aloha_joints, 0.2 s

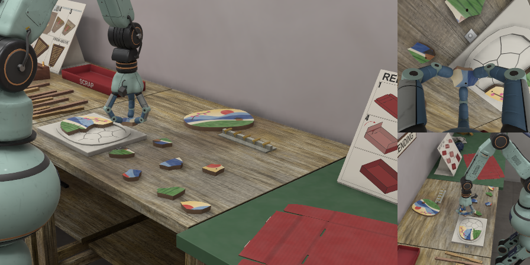R joints -17 27 120 -6 26 -85, 384 123 60, 0 -1 -100, -30 95 -1, 41, tips 0 -30 133, 24 13 132, -24 13 132. Torso joints 277. Base. Camera -548 -1307 660, 60 72 -35, 77 -64 1
[-0.297, 0.479, 2.089, -0.112, 0.446, -1.484, 0.29, 0.000, -0.030, 0.133, 0.024, 0.013, 0.132, -0.024, 0.013, 0.132, 0.277, 0.000, 0.000, 0.000]

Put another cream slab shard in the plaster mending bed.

[-0.375, 0.474, 2.110, -0.123, 0.434, -1.756, 0.18, 0.000, -0.025, 0.130, 0.016, 0.009, 0.128, -0.017, 0.009, 0.129, 0.277, 0.000, 0.000, 0.000]
